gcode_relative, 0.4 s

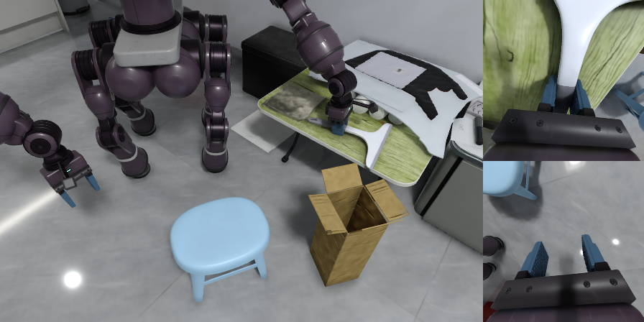R 556 -170 384, 16 19 -97, 67 -74 -3, 59. L 287 612 305, 11 13 -99, 79 -61 1, 24. Camera 1117 208 1053, -69 5 -72, 9 100 -1

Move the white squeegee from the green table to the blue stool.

T2 G91 G1 X-1.1 Y-0.2 Z0.0 A0.0 B0.0 C0.0 S0.0
